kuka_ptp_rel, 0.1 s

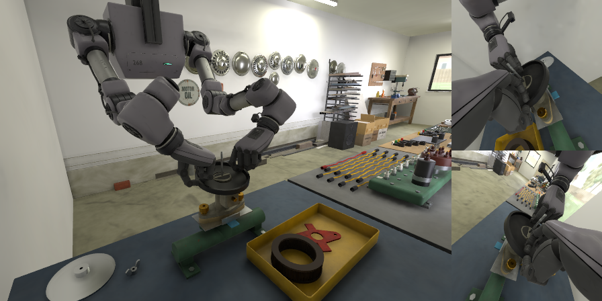R joints 39 -9 66 34 -96 -70, 584 -66 219, -4 9 -100, 12 99 8, 0, tips 16 38 108, 21 54 110, 5 45 63, -12 43 56, -28 41 51. L joints 39 -8 66 36 -97 -71, 585 76 219, -4 -9 -100, -11 99 -9, 0, tips 15 -39 109, 22 -55 109, 5 -45 63, -12 -43 56, -28 -40 51. Torso joints 668. Base. Camera 1035 -288 466, -79 53 -30, 56 83 -1

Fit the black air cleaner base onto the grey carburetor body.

R: PTP_REL {A1 0.01, A2 -0.02, A3 -0.07, A4 -0.01, A5 0.23, A6 -0.07}
L: PTP_REL {A1 -0.22, A2 -0.07, A3 0.46, A4 -0.34, A5 0.15, A6 -0.01}
